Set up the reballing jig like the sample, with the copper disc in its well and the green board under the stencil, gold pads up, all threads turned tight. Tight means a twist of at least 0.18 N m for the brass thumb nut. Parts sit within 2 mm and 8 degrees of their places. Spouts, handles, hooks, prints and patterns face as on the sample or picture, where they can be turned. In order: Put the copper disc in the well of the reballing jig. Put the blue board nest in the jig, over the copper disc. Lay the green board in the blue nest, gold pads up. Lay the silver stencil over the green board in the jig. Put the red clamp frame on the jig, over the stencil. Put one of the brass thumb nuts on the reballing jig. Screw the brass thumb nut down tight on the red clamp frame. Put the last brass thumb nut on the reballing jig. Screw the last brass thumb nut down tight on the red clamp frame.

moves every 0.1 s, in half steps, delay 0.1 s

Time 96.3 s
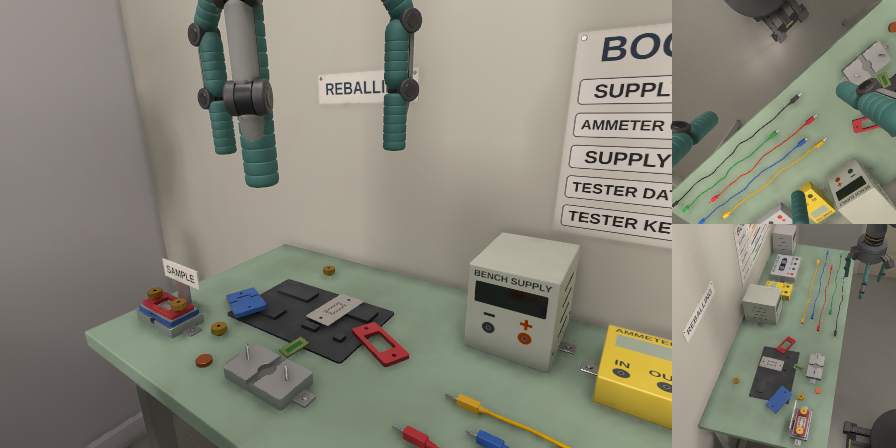C518 R492510314499600500421499561128e446442278

hold
B505500500
B517500500
B532500500
B545500500
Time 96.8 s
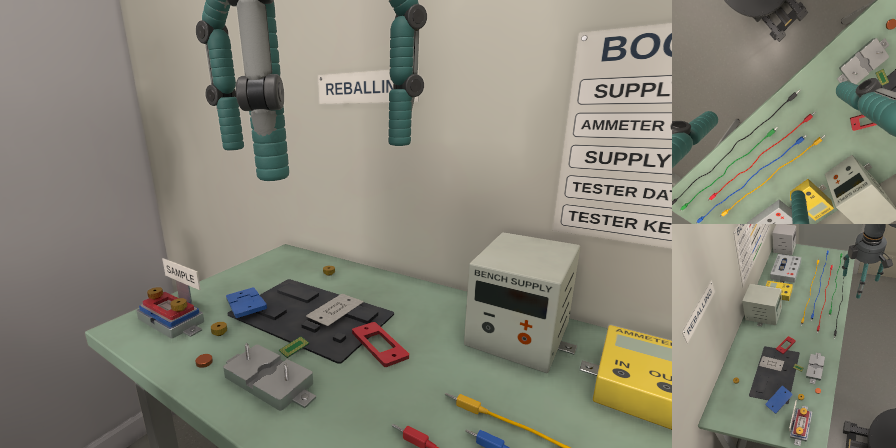C518 R495509317500600501421499561128e448442280

B553500500
B555500500
B551500500
B542500499
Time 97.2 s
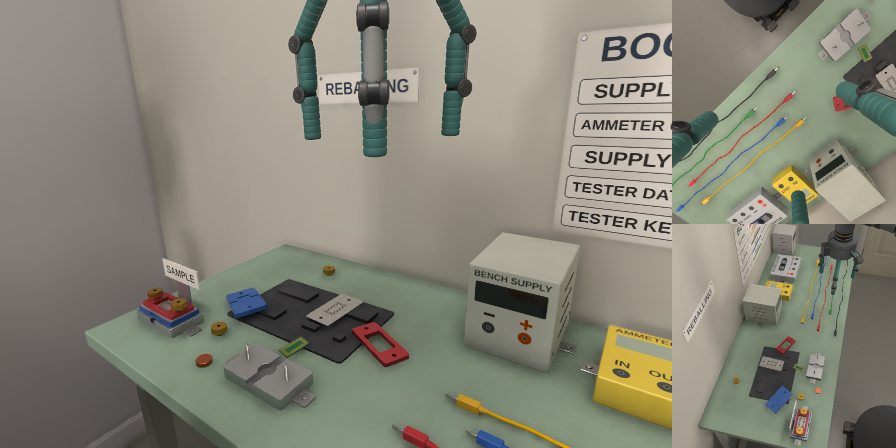C518 R509510337499600500421499561128e461442298

B521500499
hold
hold
hold
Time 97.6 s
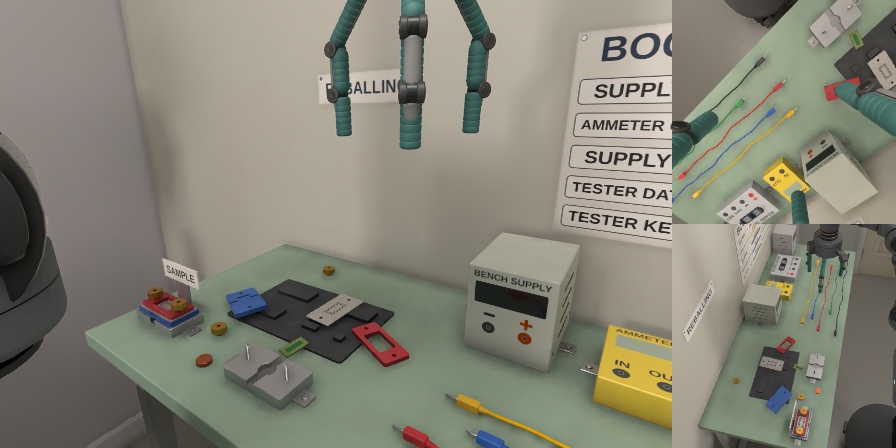C518 R514510343499600500421499561128e469442307

hold
hold
hold
hold
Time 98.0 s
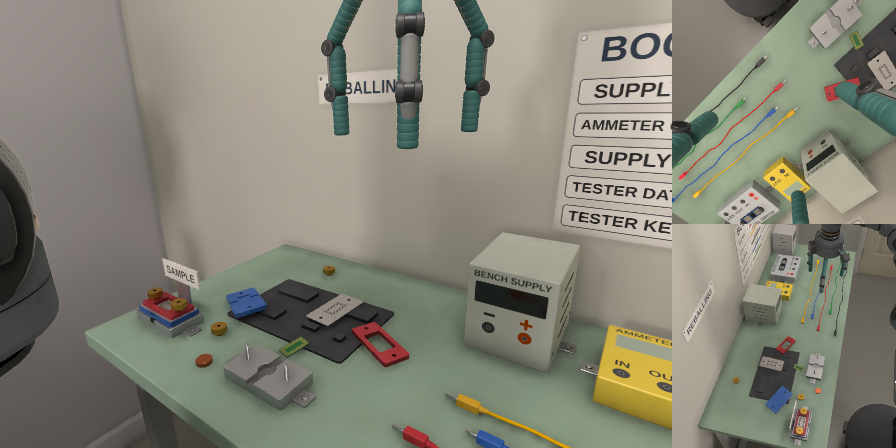C518 R514510343499600500421499561128e468442306

R487498500500490500500
R476498502500478500500
R451494500500458500500
R429490498500438500500
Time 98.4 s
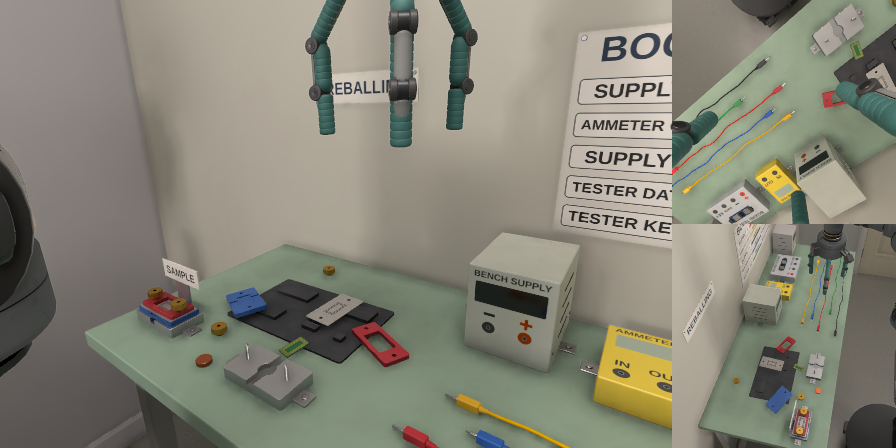C518 R510509343499600500414499551128e466442305

R412488496500422500500
R403488497498416499500
R408490497498420499500
R420490499499430502500
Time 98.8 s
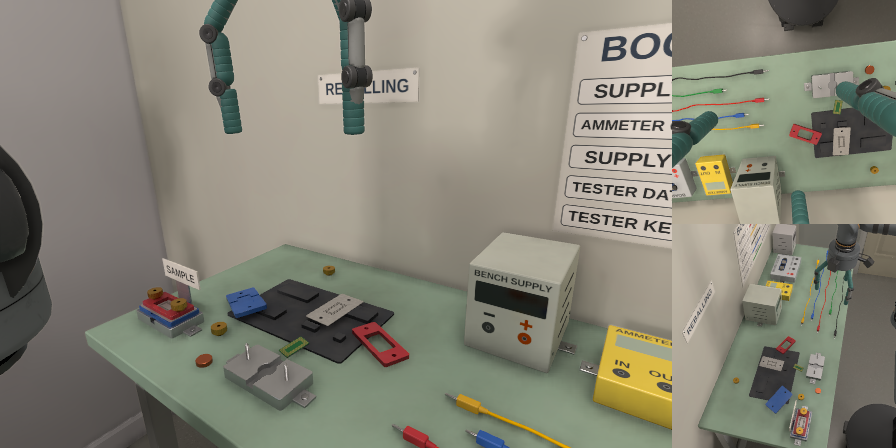C518 R491507342501600500400501494128e454439297

R443494499499450504500
R466498499497470503500
R485498501499486502500
hold
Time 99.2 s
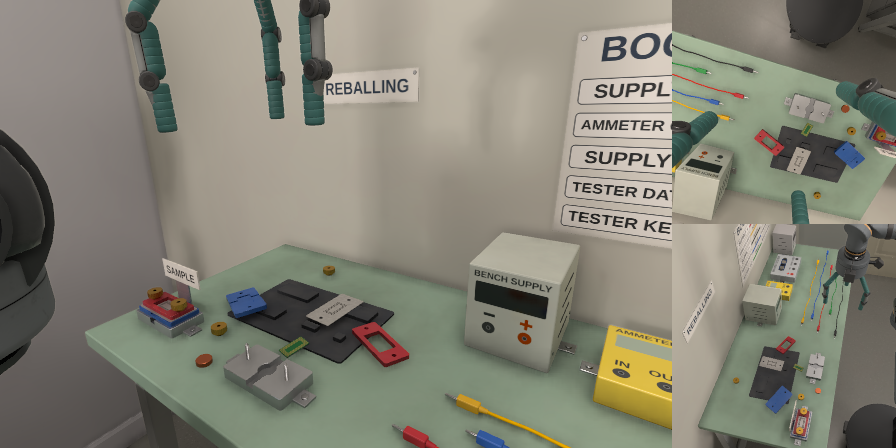C518 R480506341501600500408501462128e448438291

hold
hold
R495512507500500500460
R486528514500498500460
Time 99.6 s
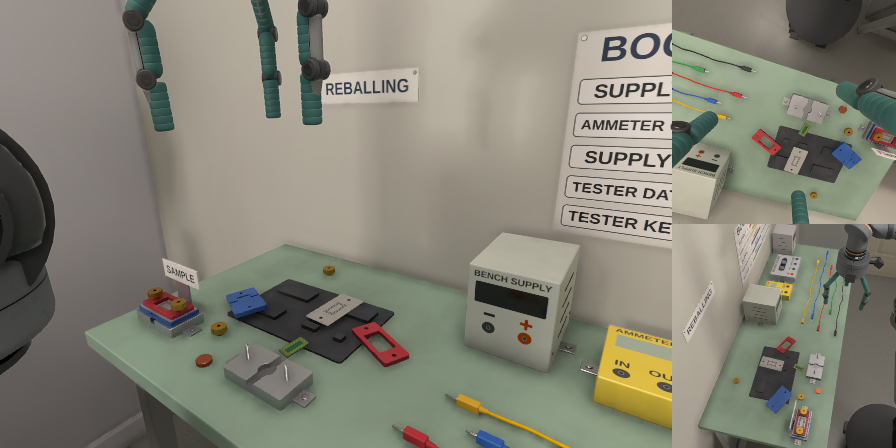C518 R480506342500600501408501461128e448438291

R475550527500492500460
R468566537500490500460
R462576542500490500460
R459580545500488500460
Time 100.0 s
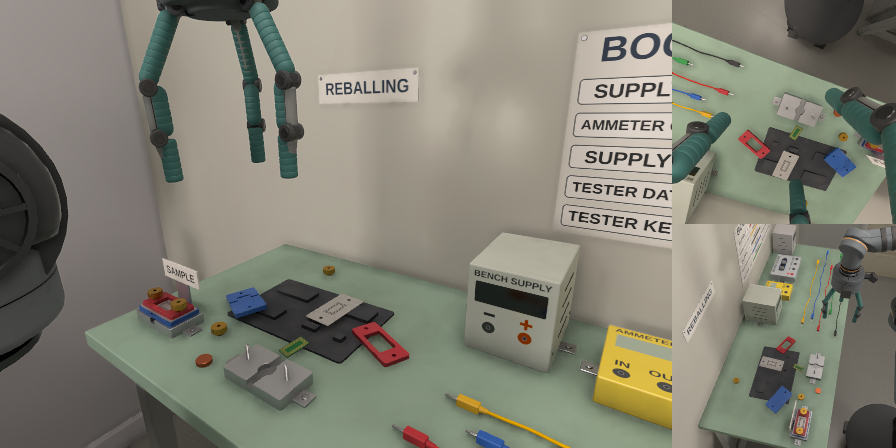C518 R474518348500600500410500457103e448438294

R459580545502488501460
R459580545502488501460
R459580543502488501460
R459582543502488501466
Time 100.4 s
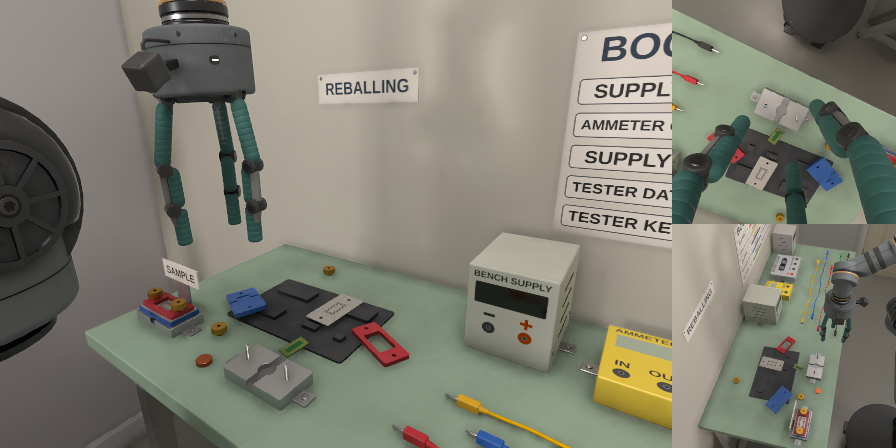C518 R465536357500600499414500449067e450438304

R461582545502488501500
R461580545502488501500
R459580545502490501500e499524576
R459580545502490501500
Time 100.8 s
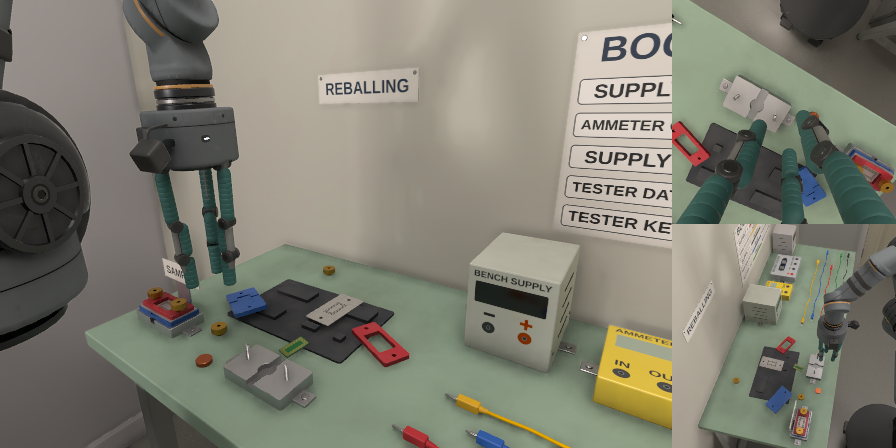C518 R456554367500600499419499441037e450441321

R459580543504488501500
R461580544504488501500
R467574539502490501500
R474562531502492501500
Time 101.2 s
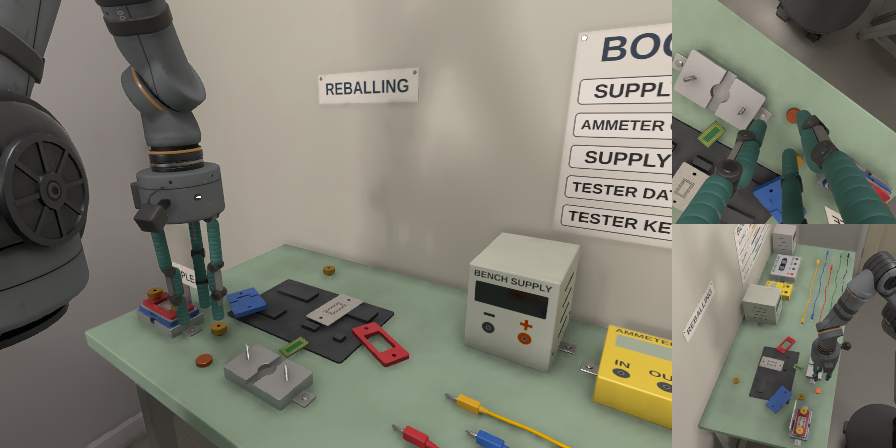C518 R448572376500600499424499435037e448449339

R483548519
R490534509502498501500
R497518503
hold
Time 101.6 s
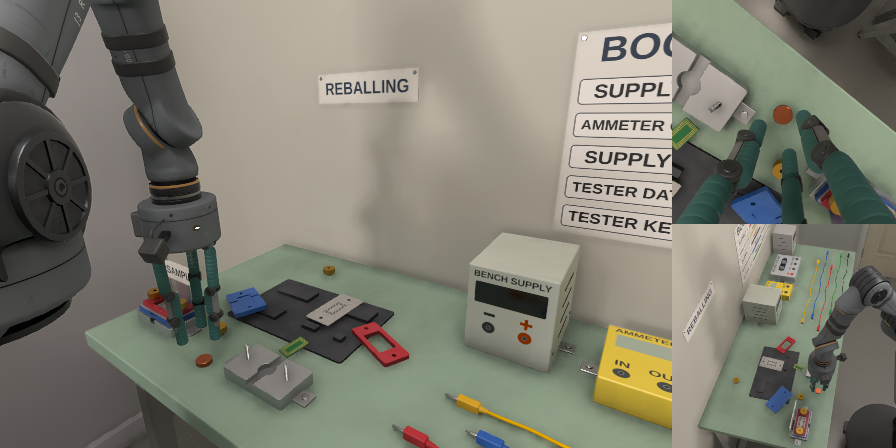C518 R444581379500600499426499433037e446456350

hold
hold
R501514498500500500495
R501528496
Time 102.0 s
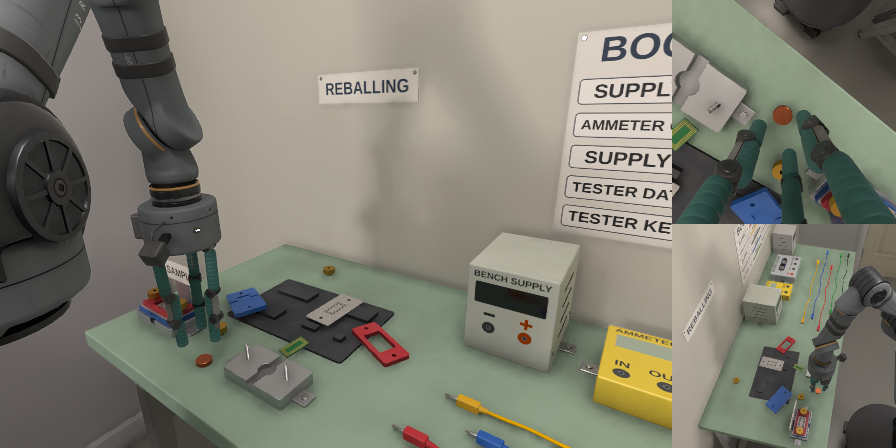C518 R444582379500600500426500433037e446456350

R501534496
R501530496
R501518496503498499500
hold
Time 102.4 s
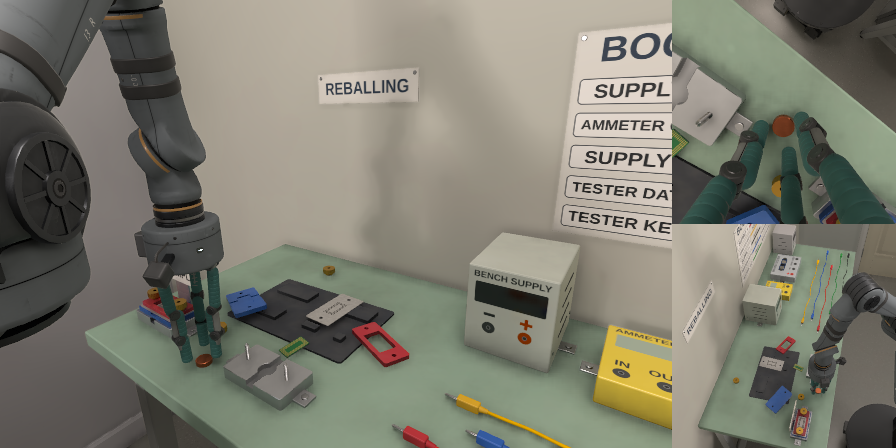C518 R445589378500600500426500433032e446460354

R500500500500500500500
hold
hold
hold
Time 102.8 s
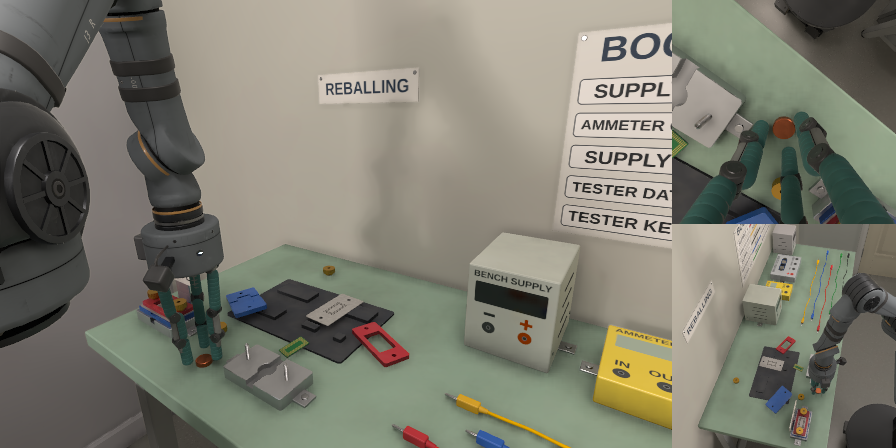C518 R445589378500600500426500433032e446461355

R500502500
R500506500
R500510500
R500510500
R500510500
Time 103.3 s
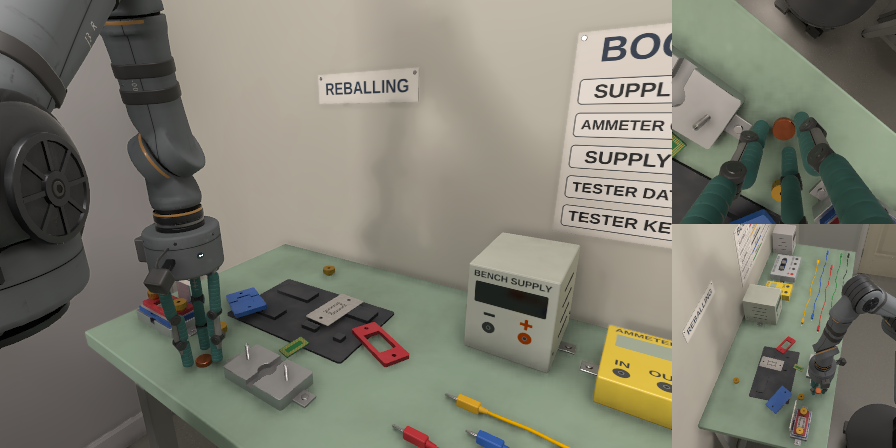C518 R445590378500600500426500432033e446462355

R500510500
R500510500
R500510500
R500500500
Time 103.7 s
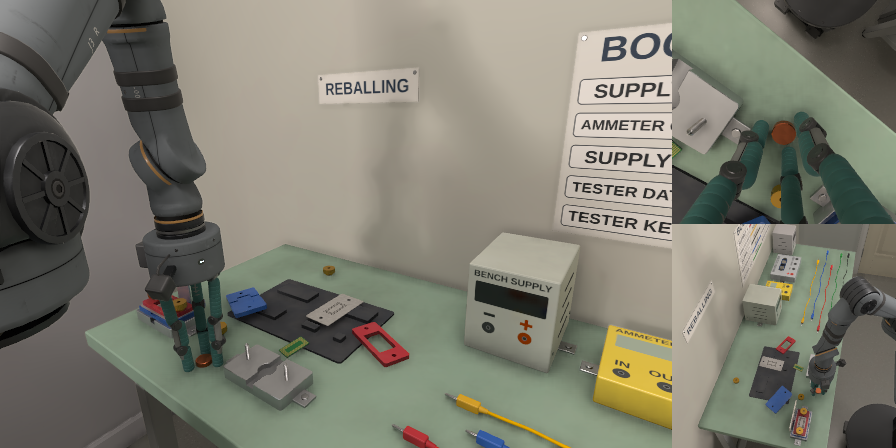C518 R445592378500600500426500432032e446463357

hold
hold
hold
hold
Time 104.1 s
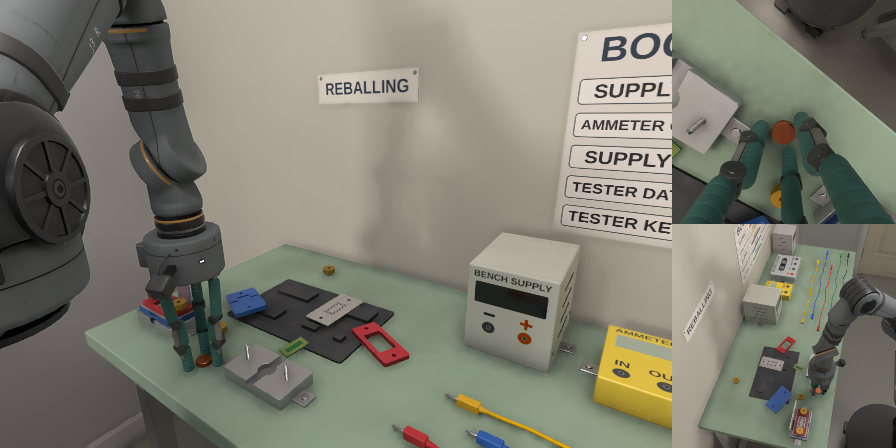C518 R445592378500600500426500433032e446463357

hold
R500498500
R500496500
R500496500
R501496498
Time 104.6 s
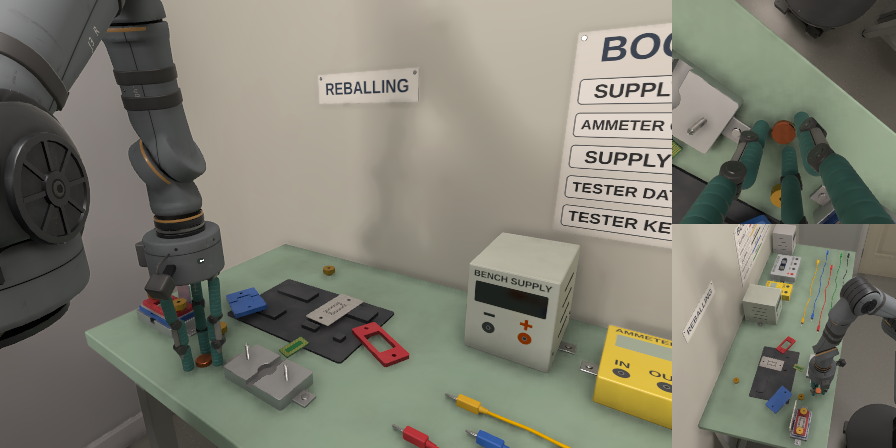C518 R445592378500600500426500433032e446463356

hold
hold
hold
R499500502500500500488
hold
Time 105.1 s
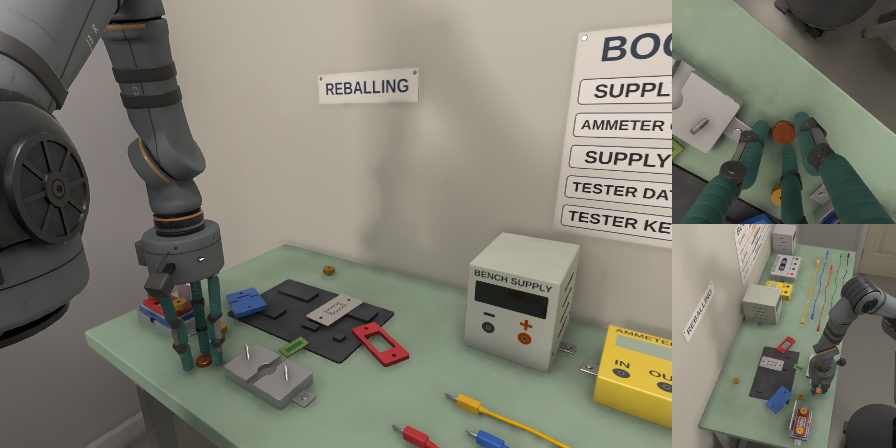C518 R445591378500600500426500432032e446462356

hold
hold
hold
hold
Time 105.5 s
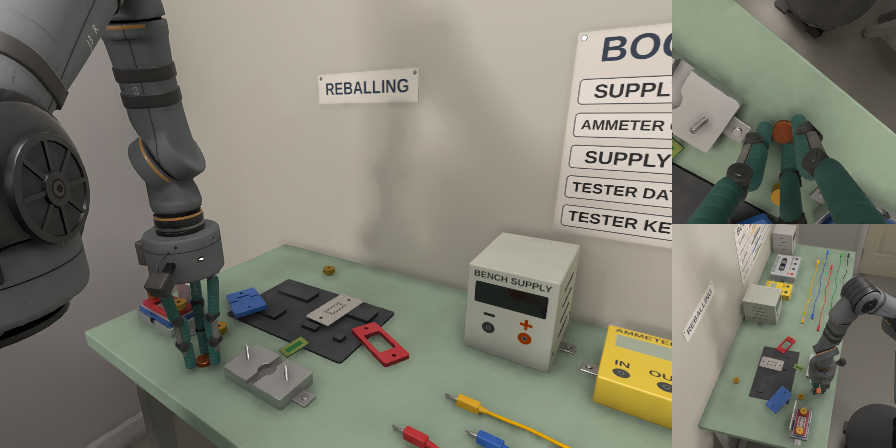C518 R445591378500600500426500432024e446462356

hold
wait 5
R501486498
R503470497
R515450493
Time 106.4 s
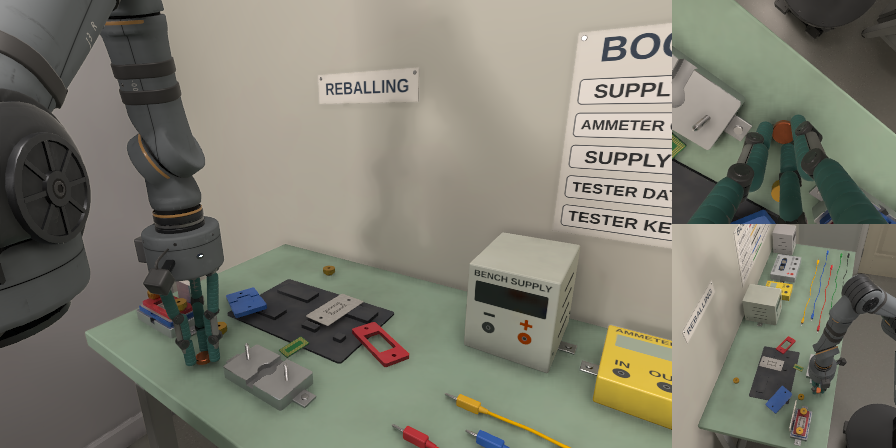C518 R445589378500600500426500432023e446461355

R533436486
R557444476
R575462467
R582484466
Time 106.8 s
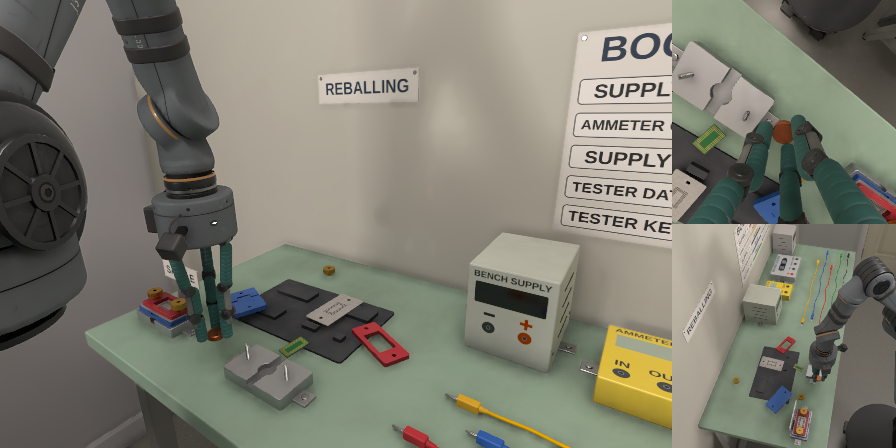C518 R454577374500600500426500432023e450453345

R580502467
R562522475
R542538483
R522540493
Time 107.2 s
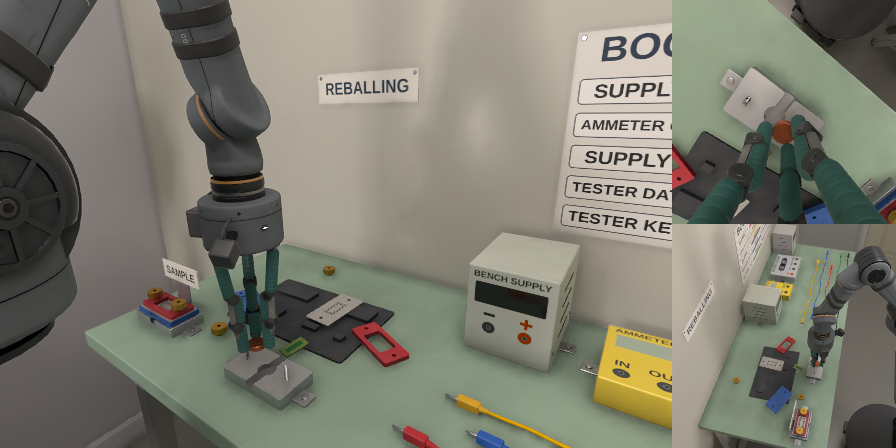C518 R469579368499600500426500432023e460453339

R507532498
R500516500
hold
R500500500
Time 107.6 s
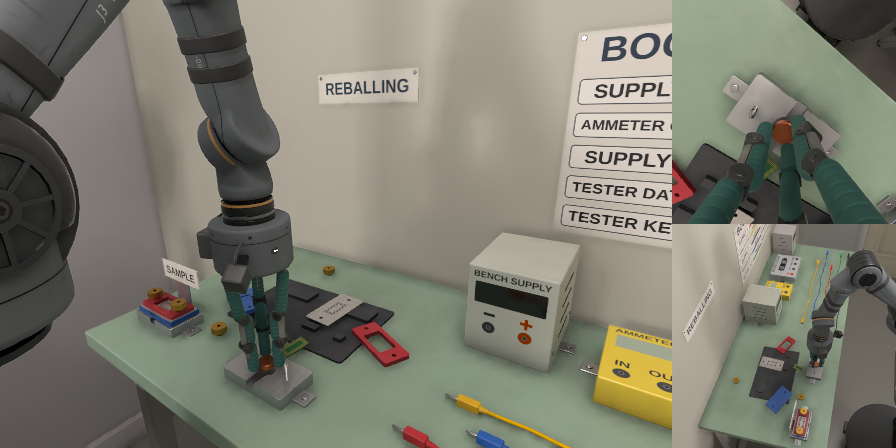C518 R471585367500600500426500432023e463457343

hold
hold
R499504502
R499506502
R499508502
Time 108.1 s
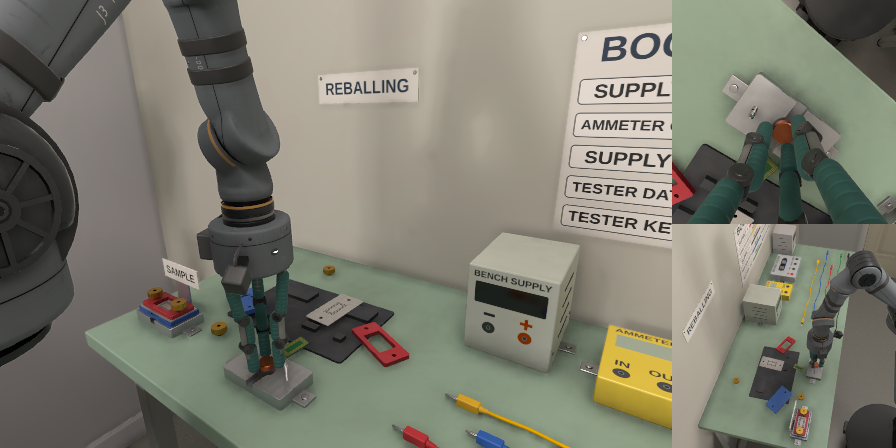C518 R471585367500600500426500433023e464458343

R500510500
R500510500
R500510500
R500510500
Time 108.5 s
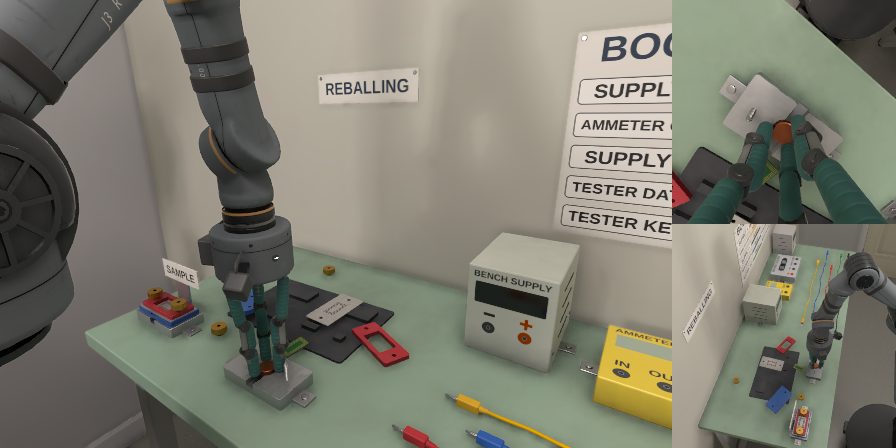C518 R471588367500600500426500433023e464459344

R500500500
hold
hold
hold
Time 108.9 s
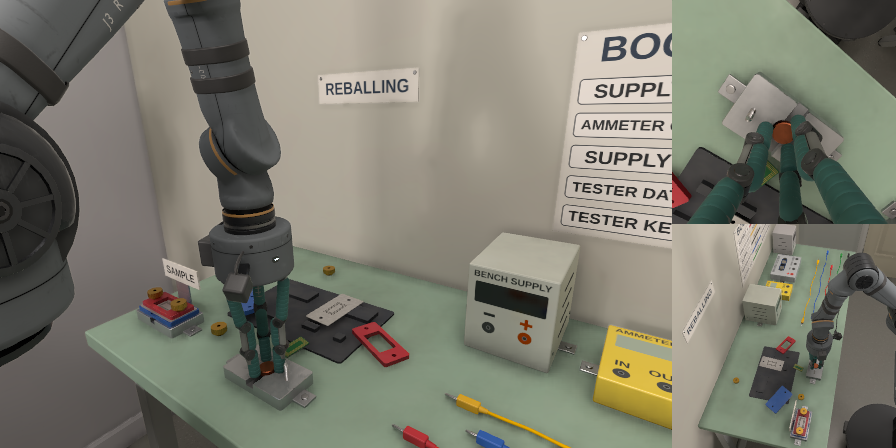C518 R471588368500600500426500432023e464459345

hold
hold
R500500500500500500509
hold
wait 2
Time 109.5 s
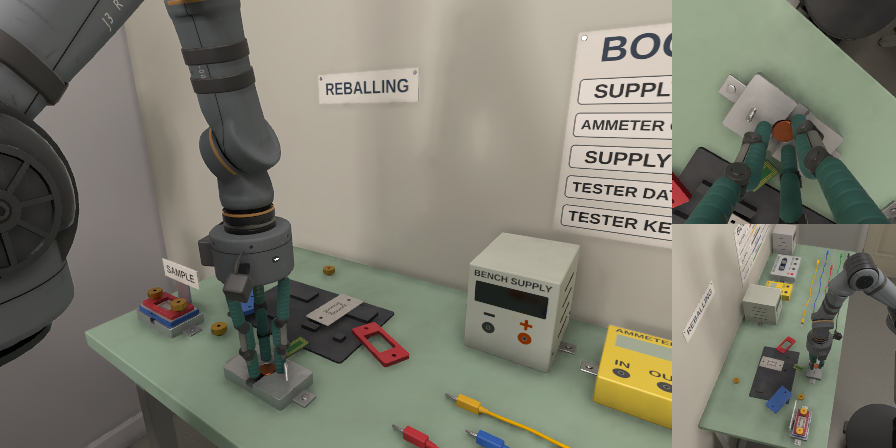C518 R471588368500600500426500433030e464459345

hold
hold
R500484500500502500540
R501466504500502500540
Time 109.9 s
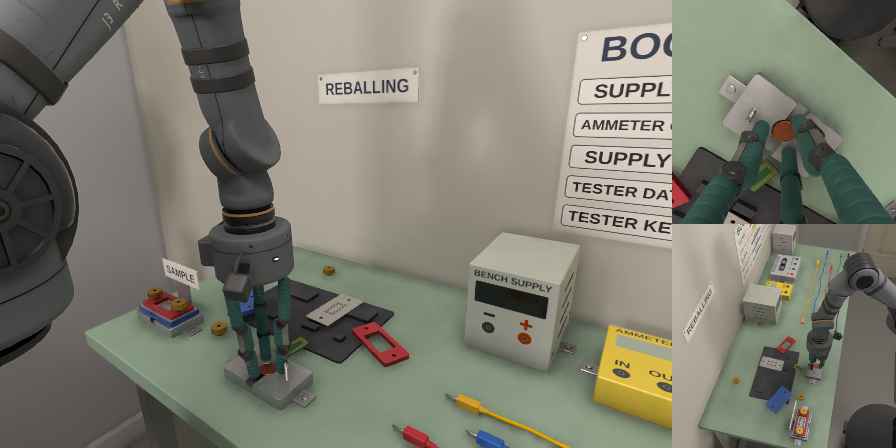C518 R471587367500600500426500433032e464459345

R505458523498502499540
R512460545498506499540
R521478573497510497540
R523496595496512494536
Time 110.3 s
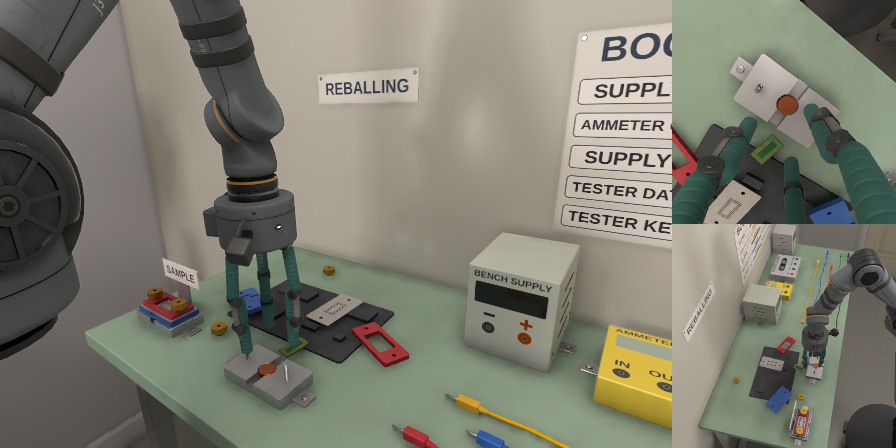C518 R473579374500600499424500435062e463455343

R516504605496514492500
R504506608498516493500
R483506602498516493500
R461504597499516491500
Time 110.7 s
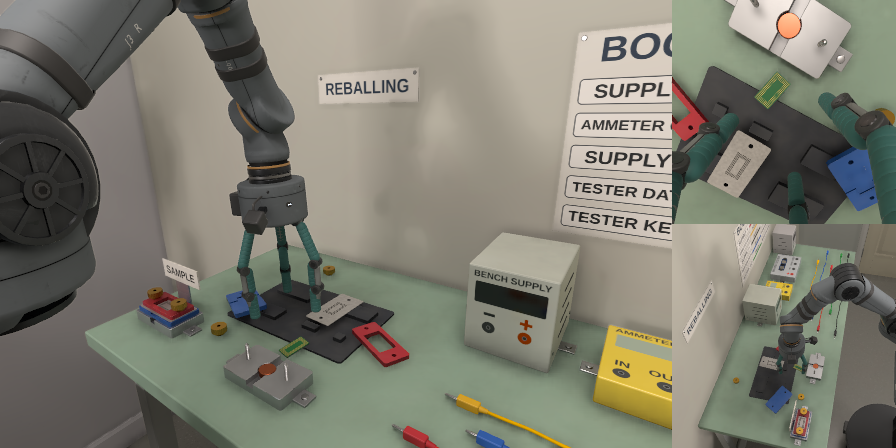C518 R475579397504600496417501444094e461462358

R441504589499516491500
R428506578498514493500
R427508568500512494500
R438514556500510494500
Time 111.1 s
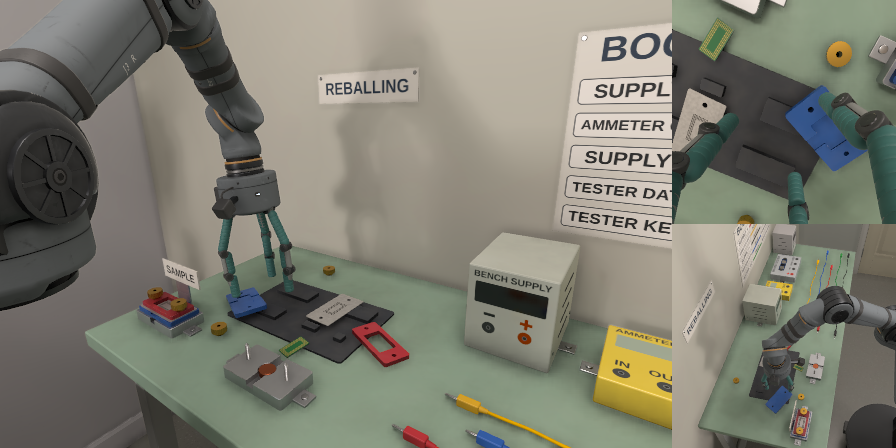C518 R461580415508599492411504454094e451470373

R463522533501506496500
R485528514
R499518502502500501500
R500506500
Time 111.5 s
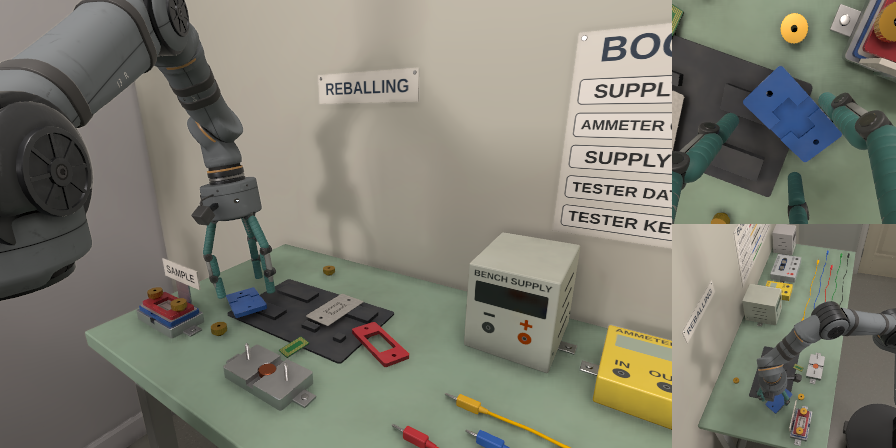C518 R454585421511599492410506458094e443475380

hold
R500500500500500500500
hold
hold
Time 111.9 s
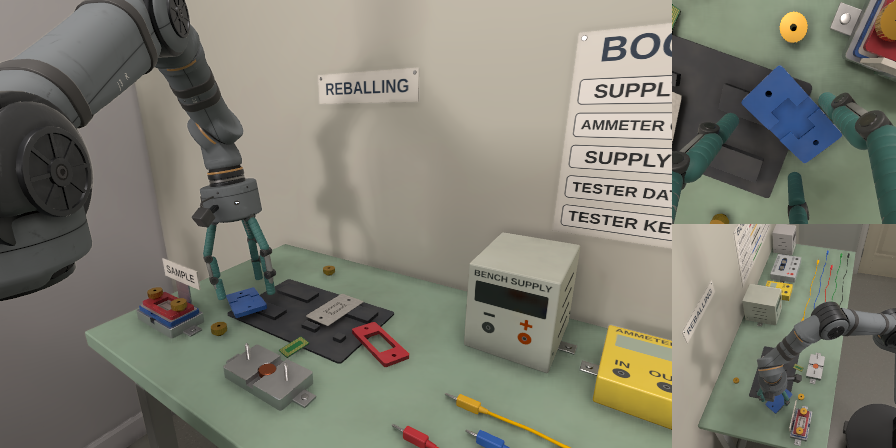C518 R454585422511599492409506458094e443476381

R499504497
R499508497
R499510497
R500510500
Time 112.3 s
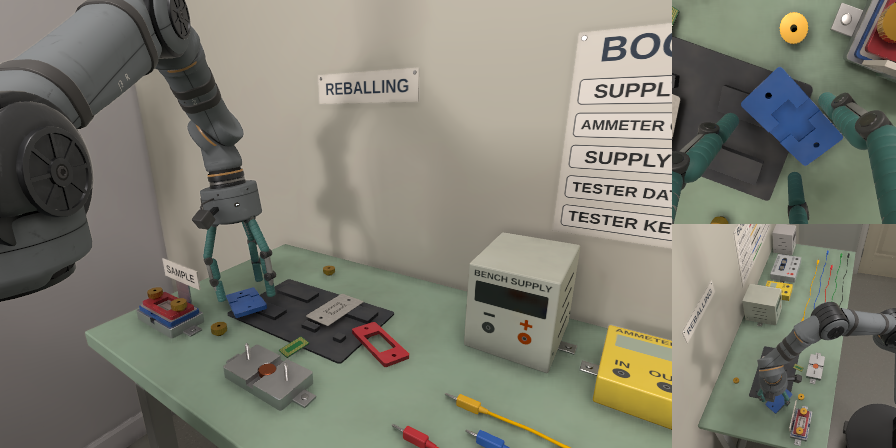C518 R454587421511599492409506458094e443476381

R500510500
R501510498
R501510498
R501510498
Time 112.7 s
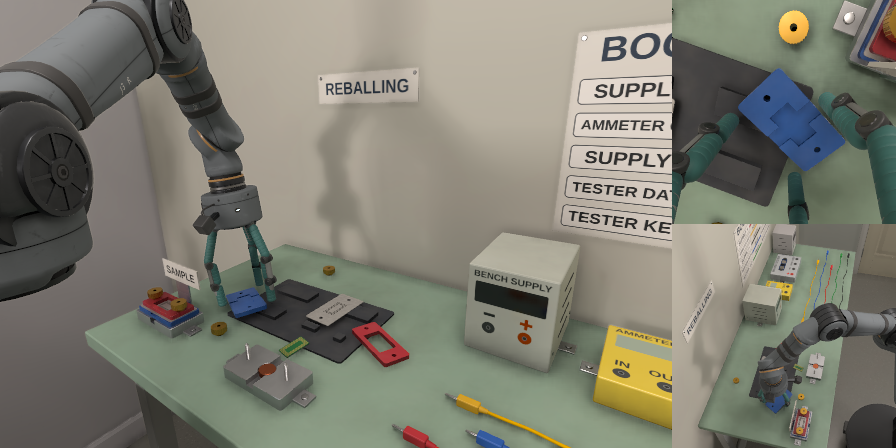C518 R454589421511599492409506458094e443477381

hold
hold
hold
R500500500500500500484
hold
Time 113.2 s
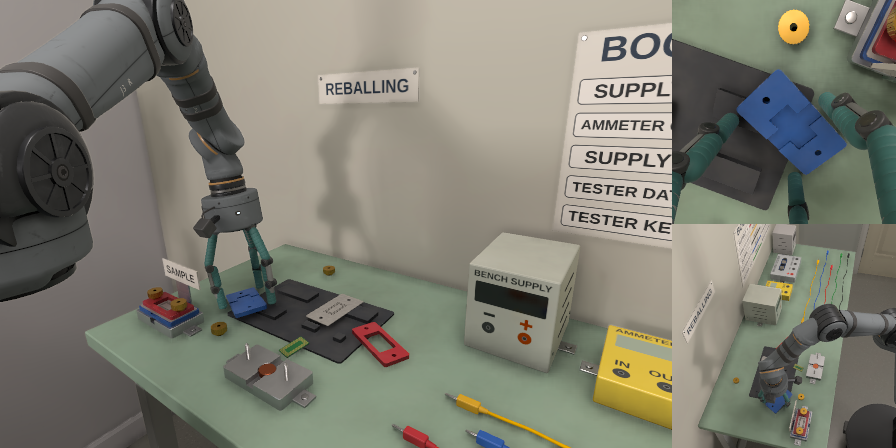C518 R454590421511599492409506458094e444478382

hold
hold
hold
hold
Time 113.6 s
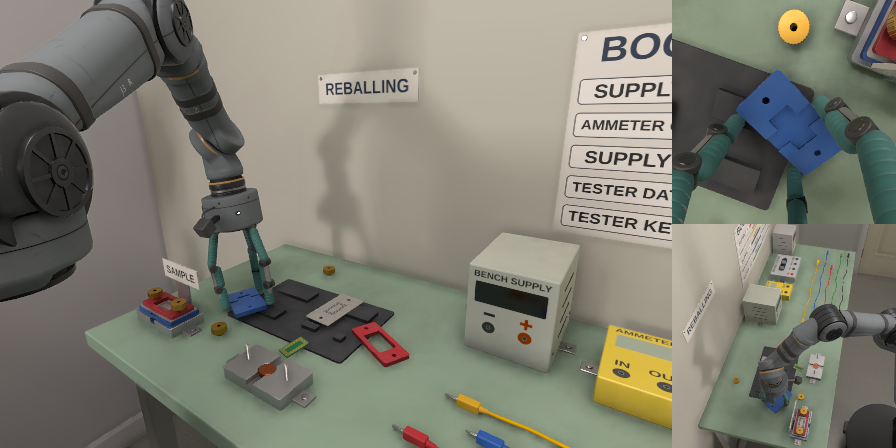C518 R454590421511599492409506458082e444478382

hold
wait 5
R500486500
R501470496
R507452481500496500500
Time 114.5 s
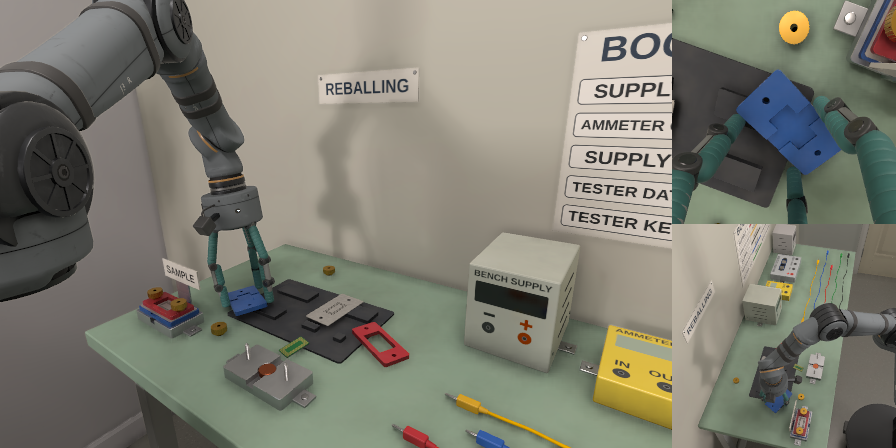C518 R454588421511599492410506458081e444477381

R513442462501490503500
R524452438500484506500
R529470419499480508500
R531488411500476506500
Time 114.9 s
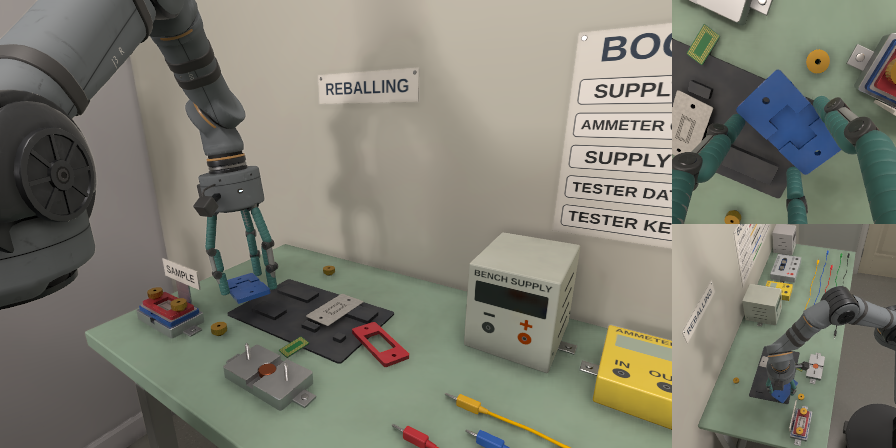C518 R458578411509599494414505450081e446467372

R532498410500476506500
R532502410502476507500
R532502410502476507500e537480432
R532502410500476506500e535484432
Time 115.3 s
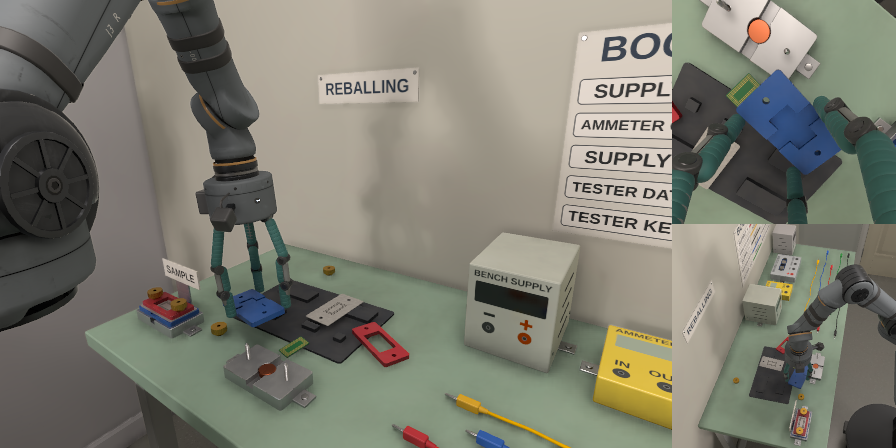C518 R465577391505600498425502434081e454458357

R531502411500478506500
R527502425502480507500
R521504442501484504500
R513508462499490502500
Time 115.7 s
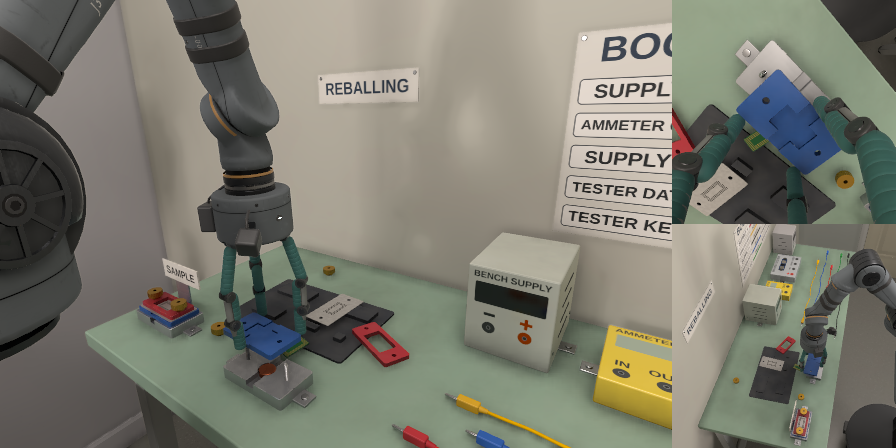C518 R472578373501600500436501423081e461455342

R506508483
R501506496
hold
hold
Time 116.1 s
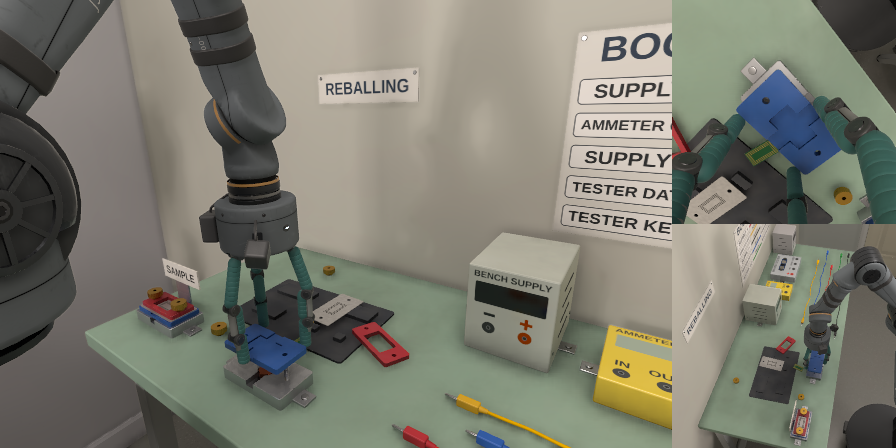C518 R473579370500600500439500421081e463455340

hold
hold
R500502500
R501506498
R501510498
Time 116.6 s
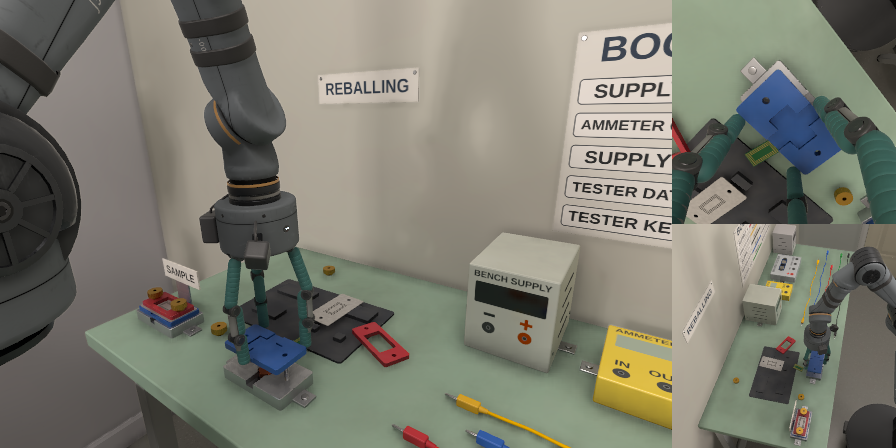C518 R473580370500600500438500421081e463455340

R498510499
R498508499
R500508500
R500510500
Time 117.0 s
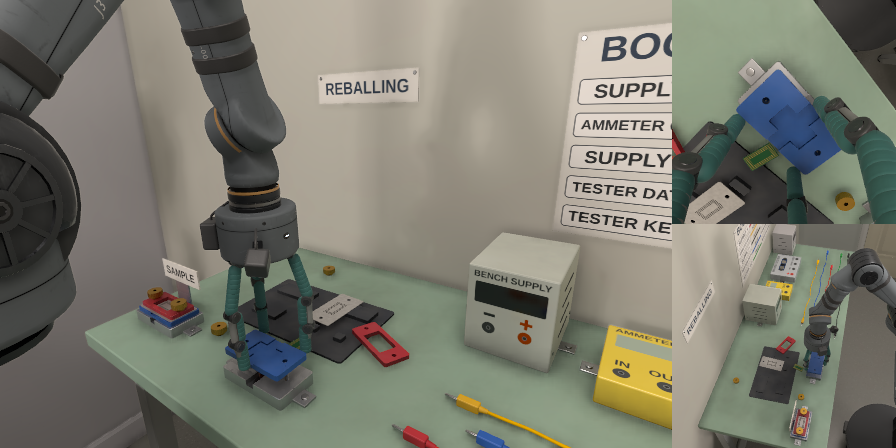C518 R473582370500600500438500421081e464456342

R500510500
R500510500
R500510500
R500510500
